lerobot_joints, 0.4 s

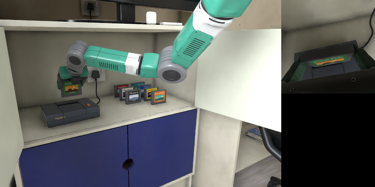R joints 17 46 -70 84 5 -71 55, 652 225 733, 74 3 -67, 4 -100 0, 89. Torso joints 14. Base. Camera -284 405 941, 83 -49 -27, -51 -86 0
{"j1.pos": 17.2, "j2.pos": 46.0, "j3.pos": -69.6, "j4.pos": 83.9, "j5.pos": 5.2, "j6.pos": -70.6, "j7.pos": 54.8, "grip.pos": 81, "t1.pos": 13.7, "forward.pos": 0.0, "left.pos": 0.0, "turn_left.pos": 0.0}

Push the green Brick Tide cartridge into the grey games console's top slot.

{"j1.pos": 12.9, "j2.pos": 47.8, "j3.pos": -69.5, "j4.pos": 78.6, "j5.pos": 5.2, "j6.pos": -67.8, "j7.pos": 57.4, "grip.pos": 72, "t1.pos": 14.4, "forward.pos": -0.1, "left.pos": 0.0, "turn_left.pos": 0.0}
